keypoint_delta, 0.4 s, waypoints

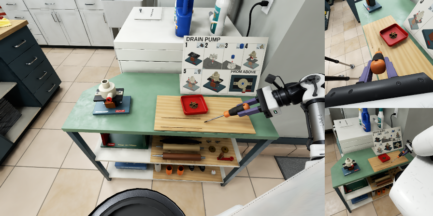R 318 462 405, -71 69 16, 22 -1 98, 32. Base. Head -24 48. Camera 590, 0 74 67, 100 0 0

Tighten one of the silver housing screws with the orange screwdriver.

R499490500504502510499502490 B500500500
